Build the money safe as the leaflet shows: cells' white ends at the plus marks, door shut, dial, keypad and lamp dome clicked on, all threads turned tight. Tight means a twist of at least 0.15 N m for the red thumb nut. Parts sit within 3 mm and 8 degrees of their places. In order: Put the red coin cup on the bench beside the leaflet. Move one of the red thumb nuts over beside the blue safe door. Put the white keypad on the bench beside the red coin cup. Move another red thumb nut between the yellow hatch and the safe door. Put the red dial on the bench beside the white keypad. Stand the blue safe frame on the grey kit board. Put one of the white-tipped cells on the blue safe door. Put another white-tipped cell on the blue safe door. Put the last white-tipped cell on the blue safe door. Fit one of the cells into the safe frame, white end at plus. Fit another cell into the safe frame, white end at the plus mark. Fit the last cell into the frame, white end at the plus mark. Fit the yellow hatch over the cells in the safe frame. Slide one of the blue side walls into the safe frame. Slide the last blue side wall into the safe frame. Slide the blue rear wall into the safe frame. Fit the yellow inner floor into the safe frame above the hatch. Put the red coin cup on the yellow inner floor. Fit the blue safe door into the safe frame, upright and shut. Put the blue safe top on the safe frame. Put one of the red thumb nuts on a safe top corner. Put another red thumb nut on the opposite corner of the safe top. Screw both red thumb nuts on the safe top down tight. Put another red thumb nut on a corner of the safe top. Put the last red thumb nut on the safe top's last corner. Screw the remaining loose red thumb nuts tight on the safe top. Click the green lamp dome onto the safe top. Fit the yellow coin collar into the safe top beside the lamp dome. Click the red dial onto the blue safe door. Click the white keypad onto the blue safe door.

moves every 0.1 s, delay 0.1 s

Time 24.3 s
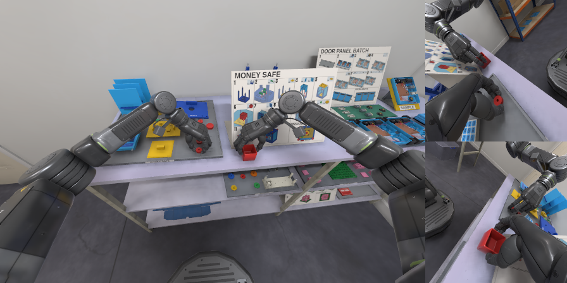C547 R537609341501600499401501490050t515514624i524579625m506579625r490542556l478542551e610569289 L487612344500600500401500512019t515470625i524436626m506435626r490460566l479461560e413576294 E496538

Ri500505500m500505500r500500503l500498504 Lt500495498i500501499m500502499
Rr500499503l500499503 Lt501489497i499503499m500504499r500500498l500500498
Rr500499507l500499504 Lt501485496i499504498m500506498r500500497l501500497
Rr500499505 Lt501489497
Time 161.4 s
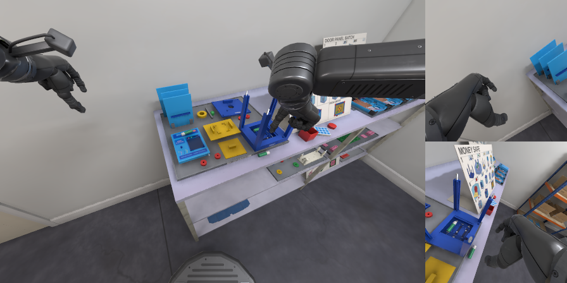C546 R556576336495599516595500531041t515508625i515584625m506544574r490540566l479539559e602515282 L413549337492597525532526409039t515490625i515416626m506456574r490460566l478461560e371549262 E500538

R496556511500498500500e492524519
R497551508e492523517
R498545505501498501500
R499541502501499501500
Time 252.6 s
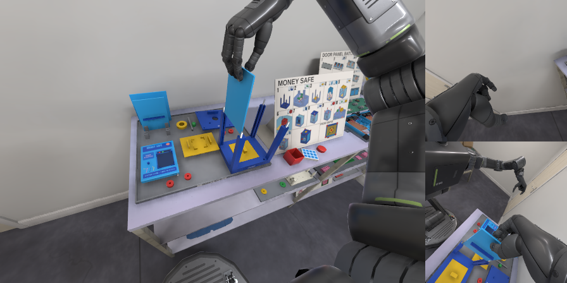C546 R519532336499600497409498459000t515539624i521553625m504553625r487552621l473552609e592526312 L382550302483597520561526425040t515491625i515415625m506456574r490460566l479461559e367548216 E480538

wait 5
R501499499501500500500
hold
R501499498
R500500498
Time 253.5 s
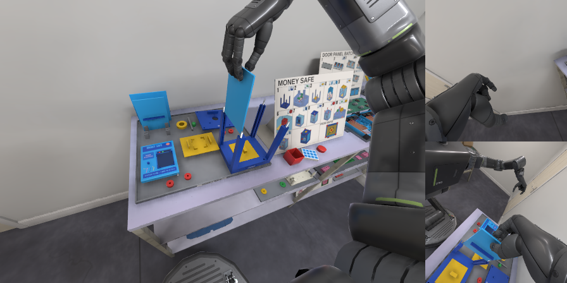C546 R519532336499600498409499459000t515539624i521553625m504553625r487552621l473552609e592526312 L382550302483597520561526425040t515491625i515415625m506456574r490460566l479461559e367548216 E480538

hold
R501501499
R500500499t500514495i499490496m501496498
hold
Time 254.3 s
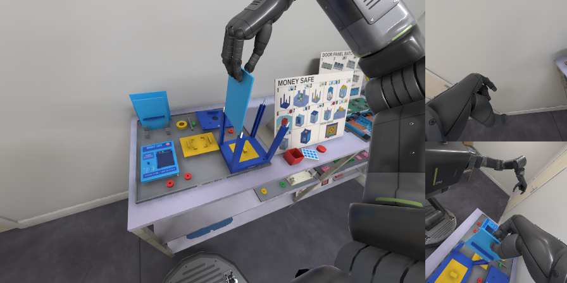C546 R519533336499600498409499459000t515539624i520554625m505553625r487551621l473552609e592526312 L382550302484597520561526425040t515491625i515415625m506456574r490460566l479461559e367548216 E480538

R499500500
hold
R500500500501499500500
R501501499
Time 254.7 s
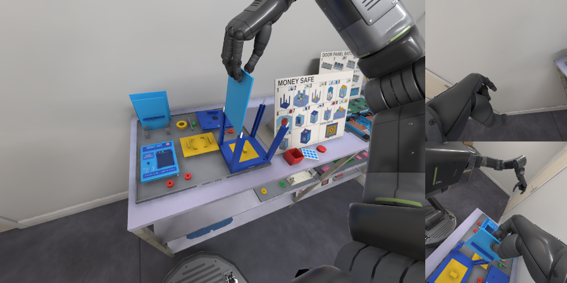C546 R519533336499600498409499459000t515539624i520554625m505553625r487551621l473552609e592526312 L382550302483597520561526425040t515491625i515415625m506456574r490460566l479461559e367548216 E480538

R501501498501500500500
R501501497501502500500
R501501497
R501501498501500500500
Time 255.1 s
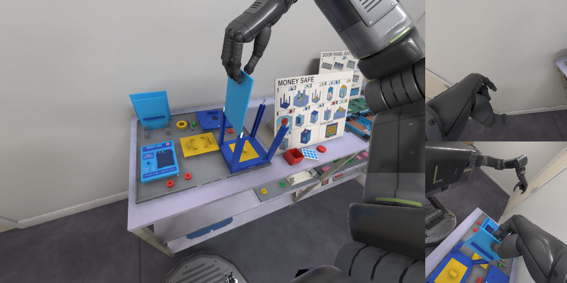C546 R519534336499600499409499459000t515539624i520553625m505553625r487551621l473552609e593527312 L382550302483597520561526425040t515491625i515415625m506456574r490460566l479461559e367548216 E480538

R501500498
hold
hold
hold
R501504499
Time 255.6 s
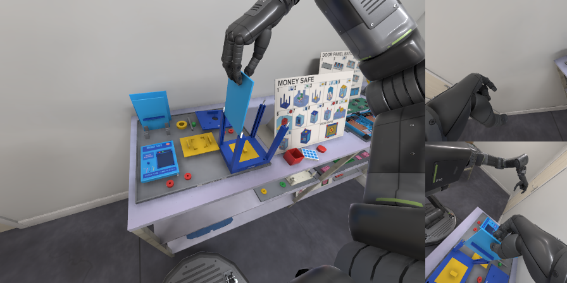C546 R519534335500600500409500459000t515539624i520553625m505553625r487552621l473552609e593527312 L382550302483597520561526425040t515491625i515415625m506456574r490460566l479461559e367548216 E480538

R502510498
R502516498501499500500
R502519498
R502527499
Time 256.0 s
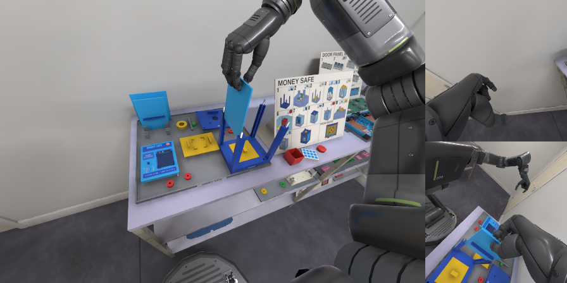C546 R519539335500600501409500459000t515539624i520553625m505553625r487551621l473552609e595529312 L382550302484597520561526425040t515491625i515415625m506456574r490460566l479461559e367548216 E480538

R501533499
R502537500
R502538499e512515496
R502538500e512514495
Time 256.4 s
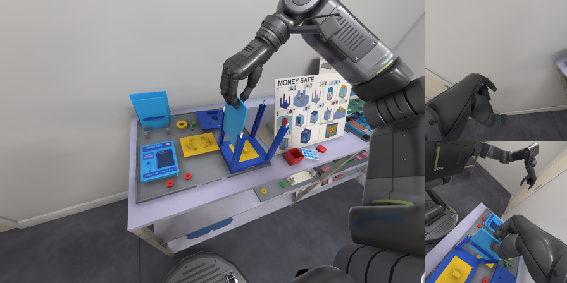C546 R520552335500600501409500459000t515539624i520553625m505553625r487551621l473552609e599536311 L382550302484597520561526425040t515491625i515415625m506456574r490460566l479461559e367548216 E480538

R501538499e510515496
R501536499e508515497
R501532500e507512497
R501524499
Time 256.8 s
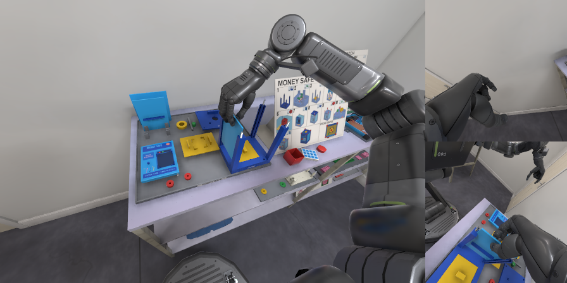C546 R520567335500600501409500459000t515539624i520553625m505553625r487551621l473552609e603541310 L382550302484597520561526425040t515491625i515415625m506456574r490460566l479461559e367548216 E480538

R501516499
R501507499
Rt500511496i500493497m500498498
Rt500504499i500497499m500499499r500499500
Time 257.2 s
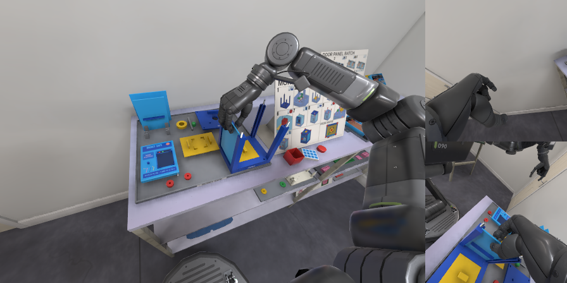C546 R520573335500600501409500459000t515539624i520554625m504553624r487552621l473552609e604544309 L382550302483597520561526426040t515491625i515415625m506456574r490460566l479461559e367548216 E480538

Rt500499500i500501500m500501500r500501500
Rt500498500i500501500m500501500r500502500l500502500
Rt500498500i500502500m500502500r500502500l500503500
Rt500498500i500502500m500502500r500503500l500503500
Rt500495500i500506500m500507500r500507500l500507500
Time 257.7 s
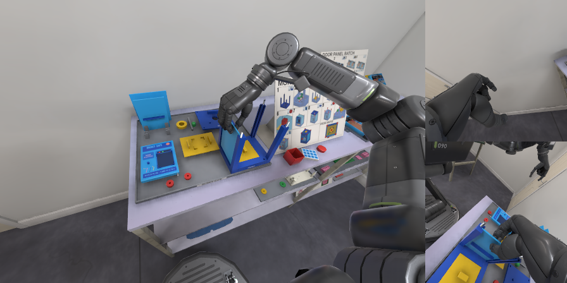C546 R520573335500600501409500459004t515537624i520556625m504555624r487554621l473554609e604544309 L382550302483597520561526425040t515491625i515415625m506456574r490460566l479461559e367548216 E480538

Rt500494500i500507500m500508501r500509500l499509500
Rt500494500i501506500m500507501r500509500l500508500
Rl499507501
hold
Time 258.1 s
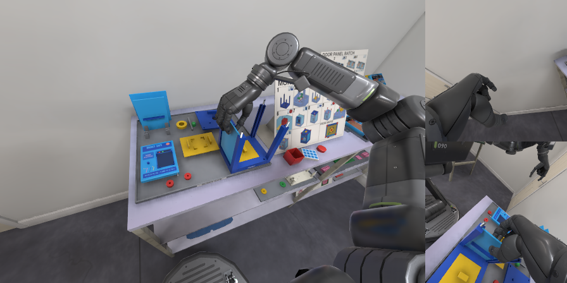C546 R520573335500600501409500459018t515530624i520563625m504563625r487563621l473563609e604544309 L382550302483597520561526425040t515491625i515415625m506456574r490460566l479461559e367548216 E480538

Ri500501500
R501498499l500501500
R501489499
R500479499
R500469499
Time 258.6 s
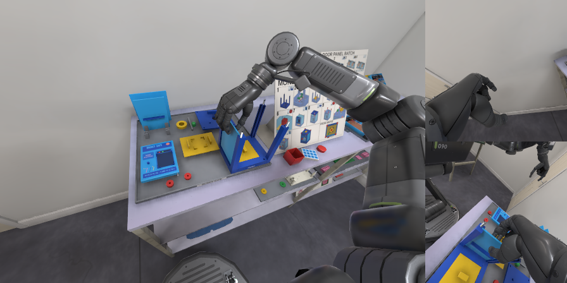C546 R520572335500600501409500459020t515529624i521564625m504564625r487565621l472566609e604543309 L382550302483597520561526425040t515491625i515415625m506456574r490460566l479461559e367548216 E480538

R500466499
R500466499
R500471499
R501479499e496488501
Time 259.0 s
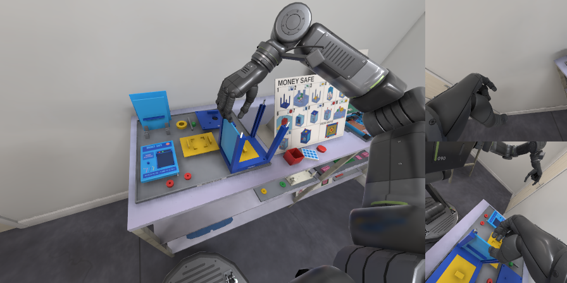C546 R520560335499600501409500459020t515529624i521564625m504564625r487565621l472567609e601540310 L382550302483597520561526426040t515491625i515415625m506456574r490460566l479461559e367548216 E480538

R501488499e498492499
hold
hold
hold
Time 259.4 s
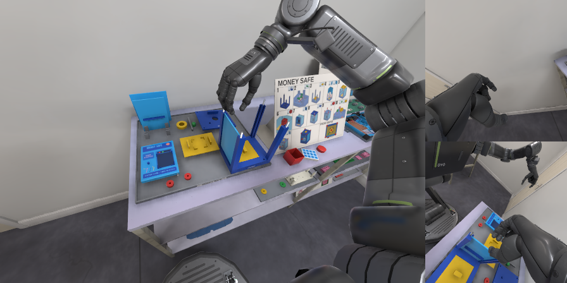C546 R520554335499600501409500459020t515529624i521564625m504564625r487565621l472567609e600537310 L382550302483597520561526426040t515491625i515415625m506456574r490460566l479461559e367548216 E480538

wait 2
Lt500502500i501497500m500500504r500500501
Lt500509501i502490501m499497521r500502512l500501504
Lt500516500i504484500m498476543r498487541l501499526
Lt500517498i505486499m498452544r496461553l497476546
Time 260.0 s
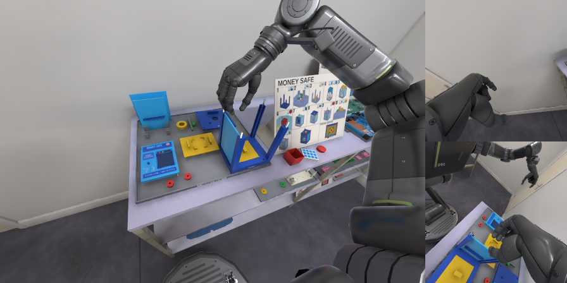C546 R520555335500600501409500459020t515529624i521564625m504564625r487565621l472567609e600537310 L382550302483597520561526425045t515494625i516411626m506457581r490461569l479461560e367548216 E480538

Lt500512498i504489498m499443528r497435539l492442539
Lm500466510r500452516l491441517
Lm500481500r501476501l497464498
Lr501488498l500486495
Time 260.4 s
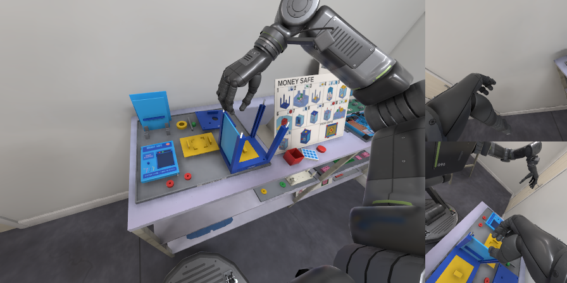C546 R520555335500600501409500459020t515529624i521564625m504564625r487565621l472567609e600537310 L382550302484597520561526425096t515512623i521394624m504401626r487405624l472412609e367548216 E480538

hold
R502498500500503500500 L500499500t500498501i500503501m500501500r500497499l501499500
R508495506501517502500 L498500501499499500500l500499499
R516492513503532504500 L495500503498499500500t500495501m500503500
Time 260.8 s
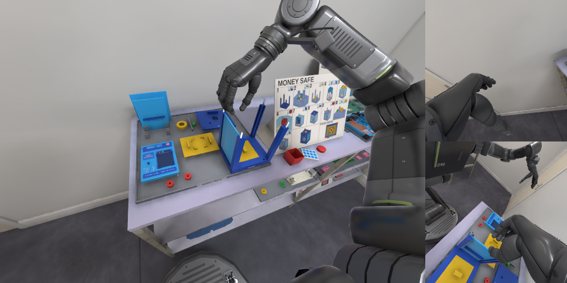C546 R520555335500600501409500460020t515529624i521564625m504564625r487565621l472567609e600537310 L382550302483597520561526426096t515512623i521394624m504395625r488394622l472399604e367548216 E480538

R522490517504541506500 L493500504497498500500t500499501i500503501m500501500r500504500l500501500
R523489517504543507500 L493500505497498500500t500494502i500506501m500503500r500506500l500502501
R521490517504544507500 L492501505497498500500t500497500i500503500r500501500
R520490517504544506500e521502477 L491501505497498499500t500495500i500504500m500505500r500504500l499501501
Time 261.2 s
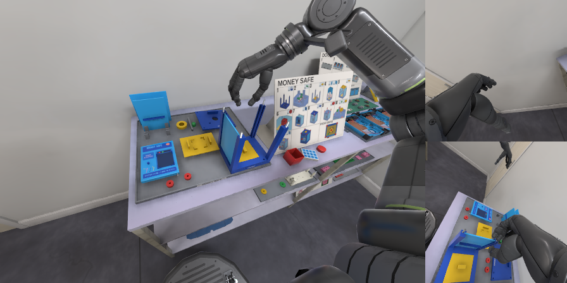C546 R527552342495600506400494507020t515529624i521564625m504564625r487565621l472567609e611539302 L379550303483597516563523426095t515509624i521399626m504397625r488399622l473403606e367548218 E480538

R520490517504544506500e516498480 L491501504497498499500i500503500m500505500r500504500
R520489517504544506500 L492500504497498500500t500495500i500504500m500505500l500503501
R520489517504544506500 L492500504497498500500t500494499i500504500m500505500r500504500
R520490516503544506500 L492501505497498500500t500493499i500503500m500505500r500504500
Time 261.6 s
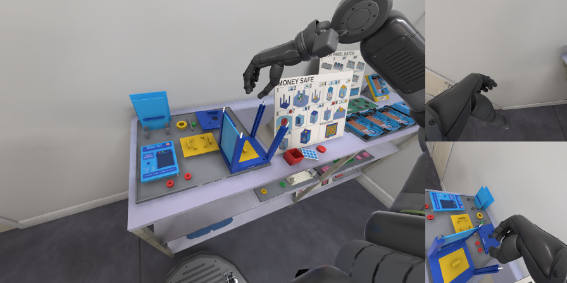C546 R535548349493599515422485561020t515529624i521564625m504564625r487565621l472567609e618539294 L376551305484598512565519427083t515502625i521405626m504404625r488404622l472405607e368548221 E480538

R520490517503544506500 L492501505497498500500t500497500i500504500m500505500r500504500l500503501
R519490517504543505500 L491501504497498500500t500495500m500505500r500504500l500505502
R516491514503537504500 L491500504497498500500t500496500i500503500m500505500r500504500
R512492511503530503500 L492500504497498499500i500506500m500505500r500504500l500506501
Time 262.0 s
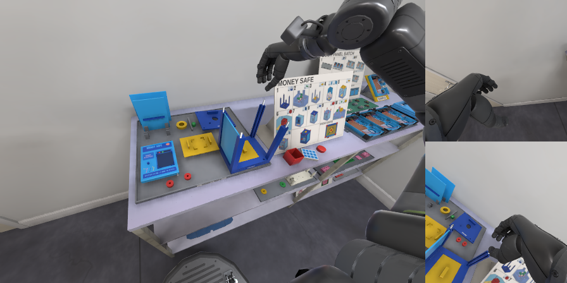C546 R543544356496597523470477593020t515529624i521564625m504564625r487565621l472567609e617537294 L373552307484598507567516428072t515496625i521409626m504410625r488408622l472409608e368547224 E480538

R508495506502519502500 L492500505497498499500t500496500i500504500m500505500r500505500
R505497503501510501500 L492501504497498500500t500496500i500505500m500505500r500505500l500503500
R502499500500504500500 L492501504497498500500t500496500i500504500m500505500r500505500l500503500
L493500504497498500500t500496500i500506500m500505500r500505500l500504500
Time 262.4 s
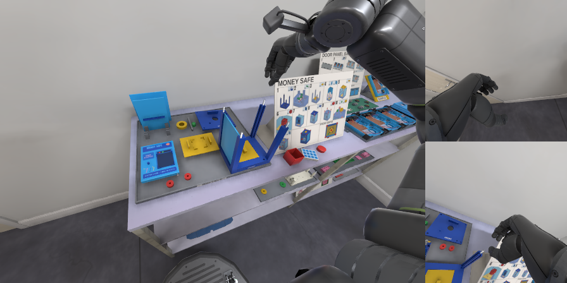C546 R547542360500596526499474596020t515529624i521564625m504564625r487565621l472567609e614535297 L369553309485599502569512429061t515491624i521414626m504416625r488414622l473415610e369547227 E480538

L492500505498498500500t500496500m500505500r500505500
L492500505498498500500t500496500i500504500m500505500r500505500l500503500
L492500505497498500500t500496500i500505500m500505500r499505500l500503500
L492500504497498500500t500494500i500505500m500505500r499505500l500503500
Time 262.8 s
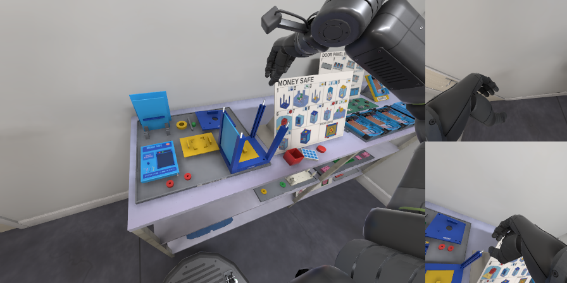C546 R547543360500597526501474597020t515529624i521564625m504564625r487565621l472567609e614535297 L366553311485599498571509430050t515486624i521420626m504422625r488420622l473420610e370546230 E480538

L492501504497498500500t500496500i500506500m500505500r500505500l500503500
L492501504497498500500t500494500i500506500m500505500r500505500l500503500
L491501505497498500500i500506500m500505500r500506500l500503500
L491501504497498499500t500496500i500506500m500505500r500506500l500503500
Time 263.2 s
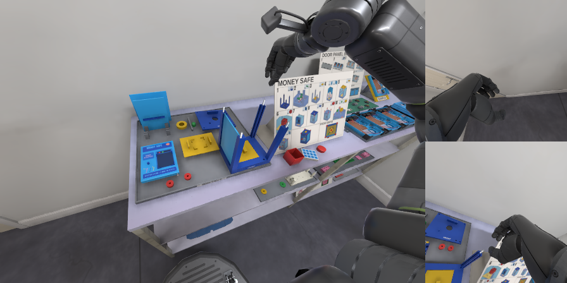C546 R547543360501597526501474597020t515529624i521564625m504564625r487565621l472567609e614535297 L363554313486599493573506432038t515481624i521427626m504429625r487427622l472424610e371546233 E480538

L493500504498498499500t500496500i500505500m500504500r500505500l500504500
L495500503498498500500t500495500r500504500l500504500
Lt500495500r500502500l500504500
L499499500t500497499i500503499m500501499l500504500
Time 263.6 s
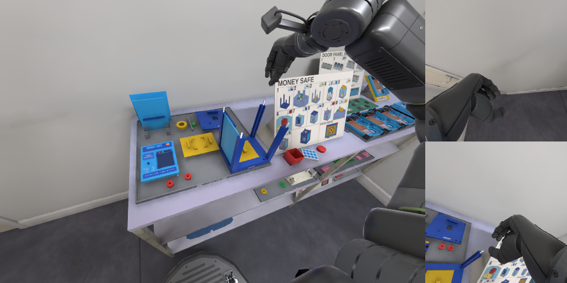C546 R547543360501597526501474597020t515529624i521564625m504564625r487565621l472567609e614535297 L360554315487599489575503434027t515475625i521434626m504434625r487433622l472428610e372545236 E480538

Lt500493498i500505498m500503499
Lt500499500i501500500m500501500
L500499499i500498501m500500501
hold
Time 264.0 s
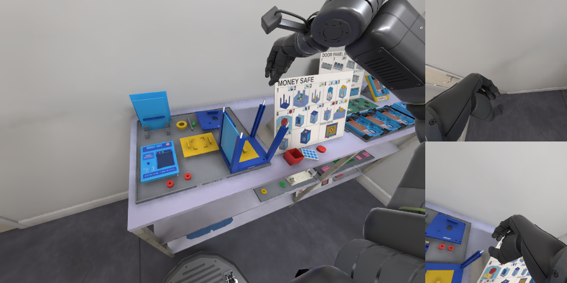C546 R547543360501597526501474597020t515529624i521564625m504564625r487565621l472567609e614535297 L360554315486598489575503434018t515469623i521437624m504436625r487434622l472432610e372545236 E480538

Li500499500
hold
hold
L499499498
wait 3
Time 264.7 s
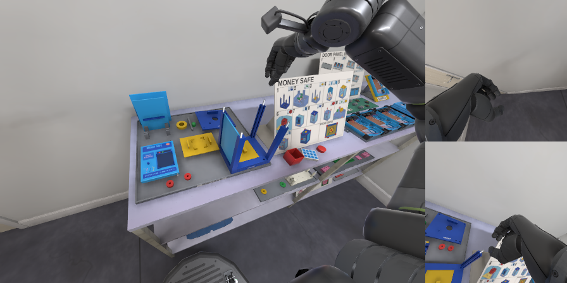C546 R547543360501597526501474597020t515529624i521564625m504564625r487565621l472567609e614535297 L359554315486598489575503434022t515472624i521435625m504435626r487434622l472432610e372545236 E480538

B500500499
B500499492
B501496479
B502493465
B502490451
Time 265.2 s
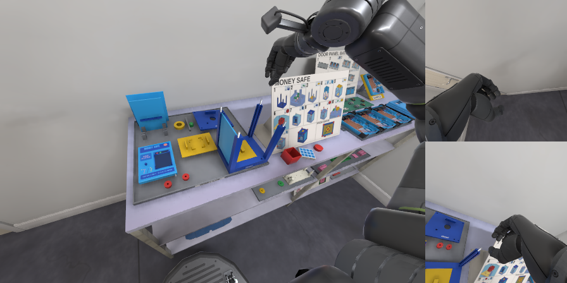C546 R547542360501596526501474597020t515529624i521564625m504564625r487565621l472567609e615535298 L359555315487598489575503434022t515472624i521435625m504435626r487434622l472432610e373545236 E480538

B502488441
B502486433
B502486429
B502486427
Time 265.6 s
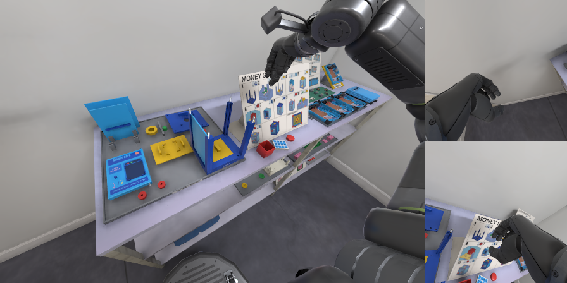C546 R547543360501597526501474597020t515529624i521564625m504564625r487565621l472567609e614535297 L359555315487598489575503434022t515472624i521435625m504435626r487434622l472432610e373545236 E480538

B503486430
B503487434
B502489441
B501491453
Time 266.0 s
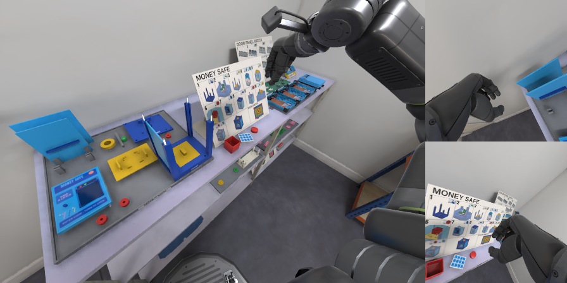C546 R547543360500597526501474597020t515529624i521564625m504564625r487565621l472567609e614535297 L359554315486598489575503434022t515472624i521435625m504435626r487434622l472432610e372545236 E480538

B501493467
B501496482
L498500499
hold
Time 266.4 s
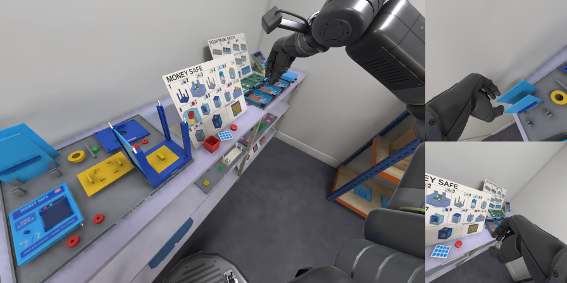C546 R546543360500597526501474597020t515529624i521564625m504564625r487565621l472567609e613535297 L359554315486598488575503434022t515472624i521435625m504435626r487434622l472432610e372545236 E480538

hold
hold
hold
E501500
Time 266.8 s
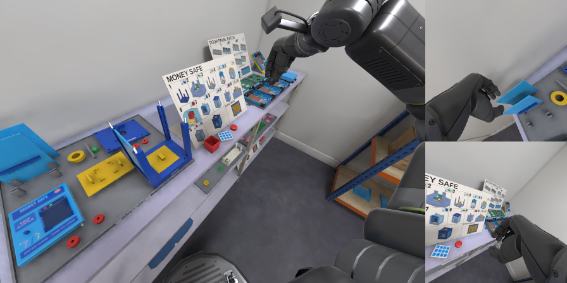C546 R547542360501597526501474597020t515529624i521564625m504564625r487565621l472567609e614535297 L359555315486598489575503434022t515472624i521435625m504435626r487434622l472432610e373545236 E480538

E516500
E544500
E577500
E599500
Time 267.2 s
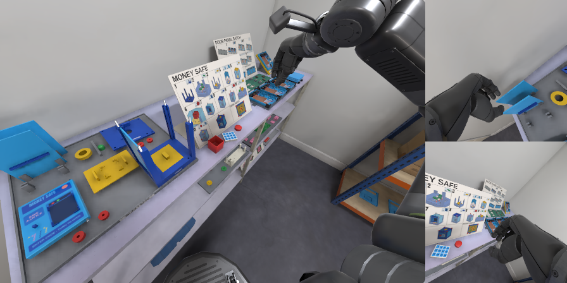C546 R554542357502597526506474596020t515529624i521564625m504564625r487565621l472567609e618535290 L364554323486598489571503430022t515472624i521435625m504435626r487434622l472432610e373545244 E483538

E602500
E583500
E551500
hold
